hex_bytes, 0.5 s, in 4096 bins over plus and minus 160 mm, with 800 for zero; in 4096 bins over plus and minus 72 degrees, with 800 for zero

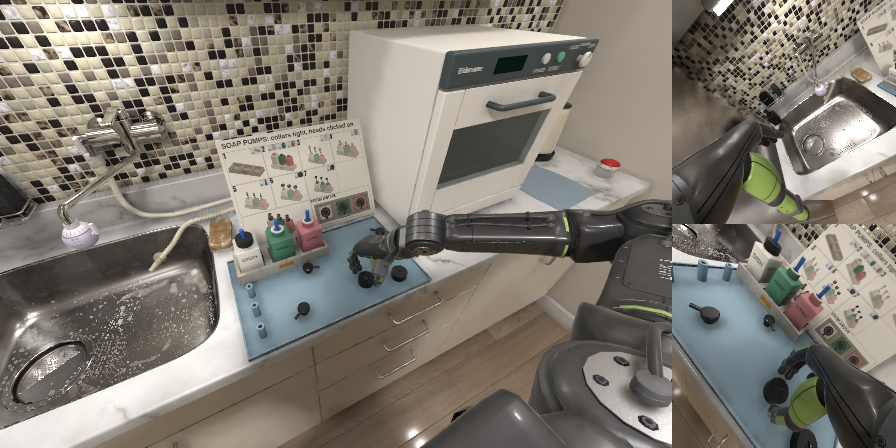R 75 519 408, 1 100 -1, -71 1 71, 45, tips 15 16 124, 24 77 125, 7 76 126, -10 41 66, -22 39 59. L -532 138 20, 0 100 0, 47 0 -88, 96, tips 15 12 123, 21 -106 124, 4 -106 125, -13 -107 122, -28 -104 102. Base. Head -28 41. Camera 1406, 0 66 75, 100 0 0

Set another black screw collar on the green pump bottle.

7F5808880800800800D0C81A8C37D37F17B47E87FA7B57DD8008007E080A8007EA7FC800801800800800000800800800800800800800800800800800800800800800800800800800800
